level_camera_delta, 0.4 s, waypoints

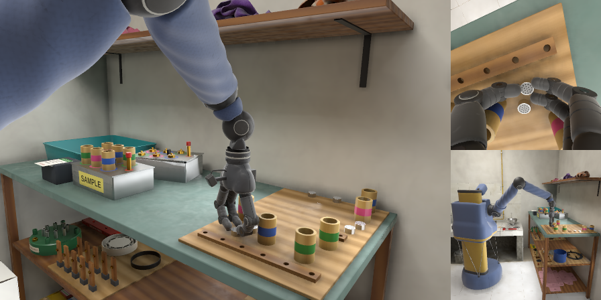R 35 352 754, 1 100 -1, -47 1 88, 16, tips 0 -20 159, 15 18 160, -15 19 160. Base. Camera 372, 0 19 98, 100 -2 0

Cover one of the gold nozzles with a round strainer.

R496471507500499500485t500503498i500497498m500497499 B500500500
